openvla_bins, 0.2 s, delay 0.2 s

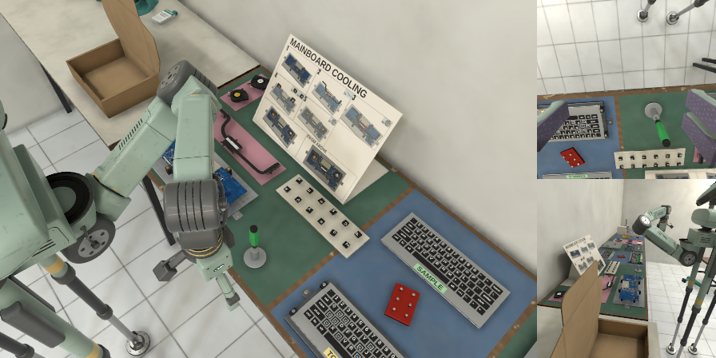R -101 181 750, 0 59 81, -58 -65 48, 120. Base. Camera 974, 0 -59 -81

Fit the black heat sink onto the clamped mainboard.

128 128 128 128 128 128 255 138 104 133
